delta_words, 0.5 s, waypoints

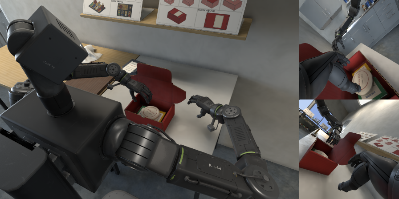R 152 684 642, -34 82 45, -47 -57 68, 59, tips 12 3 105, 17 76 106, 3 75 105, -10 76 102, -23 76 91. L -95 694 732, 24 96 -12, -86 27 44, 67, tips 13 0 104, 18 -79 105, 3 -80 105, -11 -82 102, -23 -84 88. Base. Camera 817, -5 69 73, 100 8 0

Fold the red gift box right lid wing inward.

R left 4 up 10 away 61 tipnear 5 cw 9 tipright 4 open 1t500499500i500500500m500500500r500500500l500500500 L left 65 up 6 away 18 tipnear 11 ccw 1 tipright 22 close 17t500490500i500509500m500509500r500508500l500497499 B500500500
